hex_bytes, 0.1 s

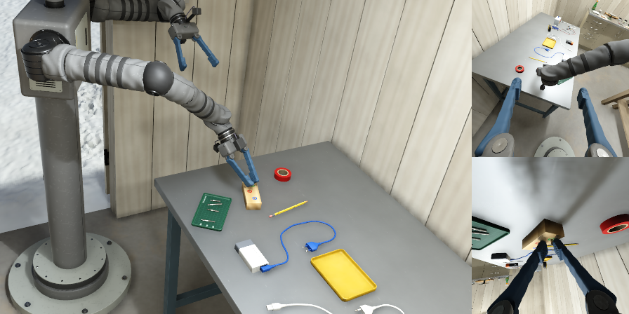R 176 1138 1539, 55 70 -45, 63 1 78, 13. L -39 833 1777, 47 55 -69, -77 -11 -62, 124. Camera 1189, 6 56 83, 99 -11 0

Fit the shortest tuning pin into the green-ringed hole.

7D980675F80080080091D800800800800800800000
